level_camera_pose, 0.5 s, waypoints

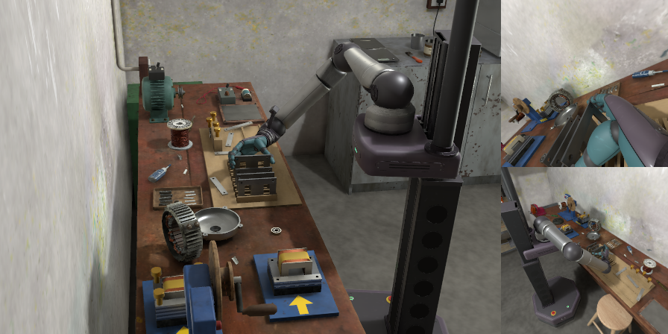R 20 894 1762, 14 23 -96, -98 -10 -17, 96, tips 14 -19 119, 21 114 119, 4 109 123, -12 110 121, -28 104 102. Base. Camera 994, 1 46 89, 100 -2 0
R505724691514523404402490483096t500500500i500500500m500500500r500500500l500500500 B500500500

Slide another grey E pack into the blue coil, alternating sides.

R501723705512550414402491481096t500507502i500491504m500497501r501496501
